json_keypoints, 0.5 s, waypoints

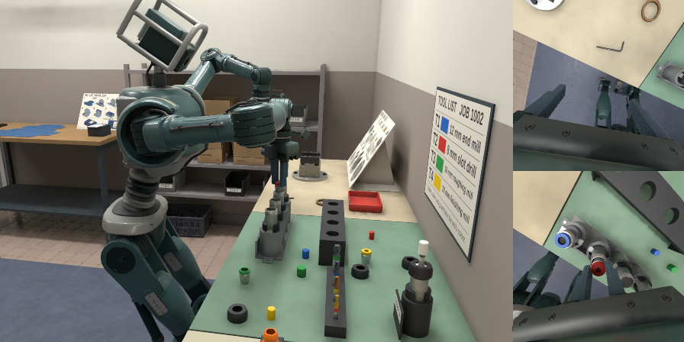R 381 -111 158, 0 0 -100, 61 -79 0, 24. L 341 239 231, 0 0 -100, 0 -100 0, 110. Base. Camera 286 -1251 512, 2 96 -27, 100 -3 0
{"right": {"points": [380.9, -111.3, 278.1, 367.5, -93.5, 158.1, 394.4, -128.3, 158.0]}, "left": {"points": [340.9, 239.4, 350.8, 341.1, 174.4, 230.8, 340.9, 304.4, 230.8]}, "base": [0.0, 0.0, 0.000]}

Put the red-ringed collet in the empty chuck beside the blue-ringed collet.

{"right": {"points": [380.8, -111.4, 261.1, 374.8, -103.1, 141.2, 387.1, -118.9, 141.1]}, "base": [-0.2, -0.1, 0.000]}
